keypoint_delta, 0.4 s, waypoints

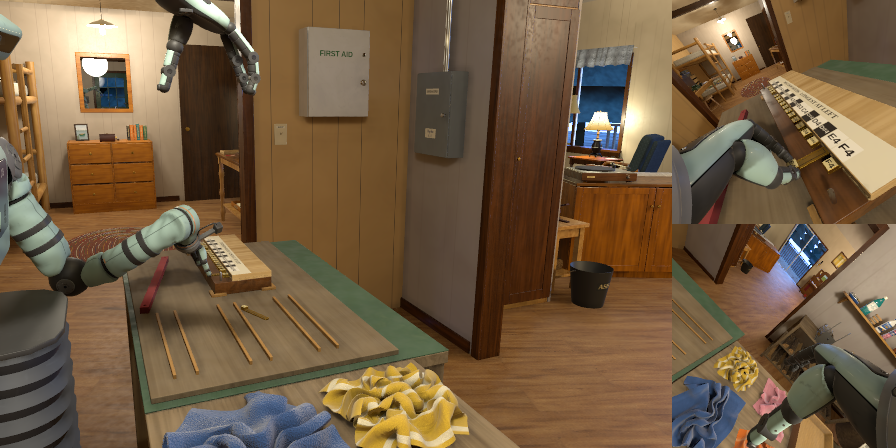R -153 -15 661, 0 100 0, 91 0 41, 81, tips 13 -10 103, 18 89 104, 3 90 105. L -334 445 1347, 35 92 17, 43 0 -90, 1, tips 12 -29 105, 13 -50 106, 5 -37 57. Base. Camera 506, 0 23 97, 100 -1 0

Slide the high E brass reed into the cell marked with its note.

R500500500500500500500500500 L512501506498499503502499495t500494499i501507498m500500500 B500500500
